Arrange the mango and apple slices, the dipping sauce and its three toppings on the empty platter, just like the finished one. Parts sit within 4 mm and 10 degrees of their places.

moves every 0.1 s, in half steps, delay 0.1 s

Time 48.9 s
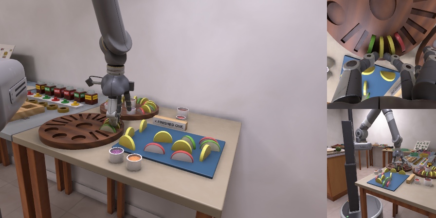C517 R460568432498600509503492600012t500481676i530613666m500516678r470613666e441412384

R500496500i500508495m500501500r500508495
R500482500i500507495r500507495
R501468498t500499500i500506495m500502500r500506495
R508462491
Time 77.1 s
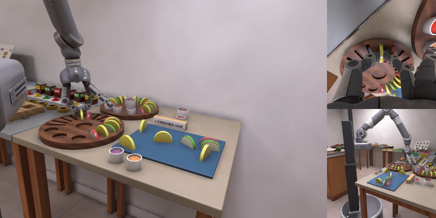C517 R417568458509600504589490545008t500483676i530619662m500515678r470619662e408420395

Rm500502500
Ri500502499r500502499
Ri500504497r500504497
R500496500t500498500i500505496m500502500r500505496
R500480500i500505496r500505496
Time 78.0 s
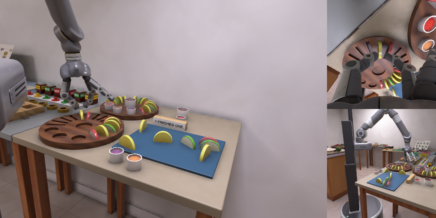C517 R420560456509600504589490545015t500480676i530624658m500518678r470624658e411415390

R602490458499496502500e566476478
R614496453500496500500e573480479
R614498453500494500500e568484479
R612500451500494500500e565488479
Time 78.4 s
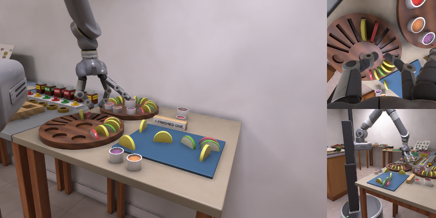C517 R443558447508600504588491547015t500480676i530624657m500518678r470624657e425410386

R614500453500494500500e566490478
R615500451500494500500e568494476
R615500451498494499500e569496475
R614500453500492497500
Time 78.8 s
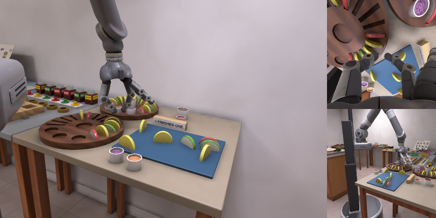C517 R468558436508600505585491552015t500480676i530624657m500518678r470624657e441409380

R613500454501492498500
R614500453500494500500
R614500453500496500500
R614500453500496500500
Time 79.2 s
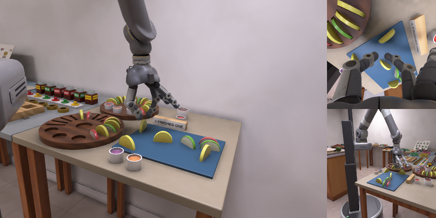C517 R493558426508600505582490556015t500480676i530624657m500518678r470624657e456410373

R614500453501494498500
R611502453501494498500
R603508456
R577516468500498500500
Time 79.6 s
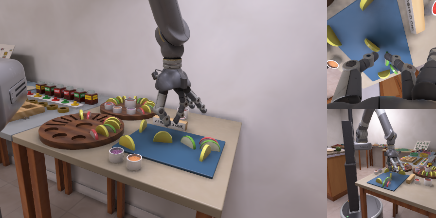C517 R518559415508599506580490560015t500480676i530624657m500518678r470624657e470414366

R545522481
R519516493
hold
hold
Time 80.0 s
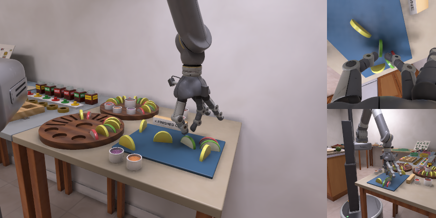C517 R526563411507600506579490560015t500480676i530624657m500518678r470624657e474417365

R498498499
hold
hold
R500516500
